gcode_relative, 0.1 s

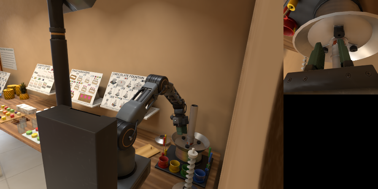R 562 -163 175, -21 -27 -94, 86 -50 -5, 32. Base. Camera -481 -359 727, 86 42 -28, 44 -90 4

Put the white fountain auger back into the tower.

G91 G1 X-15.2 Y2.3 Z5.8 A1.1 B2.8 C6.1 S31.6
